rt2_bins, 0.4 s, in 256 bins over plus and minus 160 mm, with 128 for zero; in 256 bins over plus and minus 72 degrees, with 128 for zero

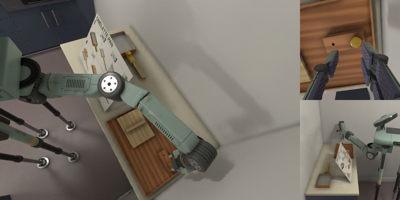R 734 -428 128, -1 1 -100, 10 -100 -1, 38. Base. Camera 501 -416 824, 27 38 -89, 95 -27 17

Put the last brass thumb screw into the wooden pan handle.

0 131 120 107 128 128 128 174 128 128 128
